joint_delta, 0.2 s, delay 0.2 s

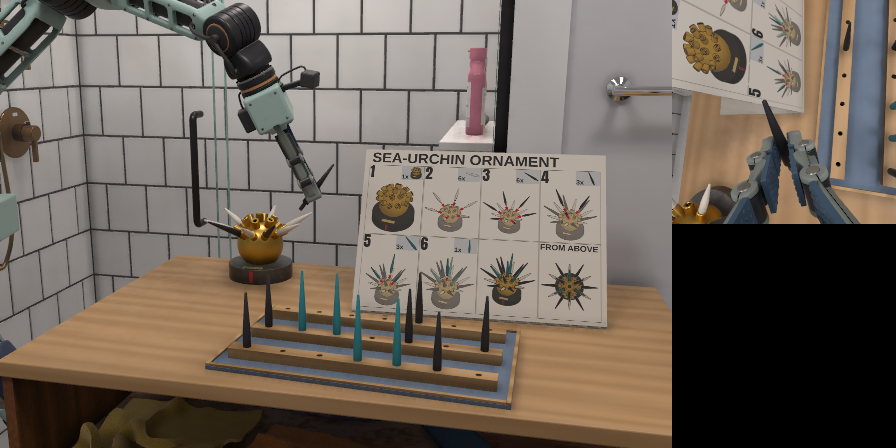R joints 1 42 -32 72 45 57 -42, 704 -159 219, 42 13 -90, 2 -99 -13, 11. Torso joints 374. Base. Camera 685 -1342 425, 5 97 -22, 100 -5 0

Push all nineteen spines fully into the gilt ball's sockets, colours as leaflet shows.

R376590419340414670788489 B500500500
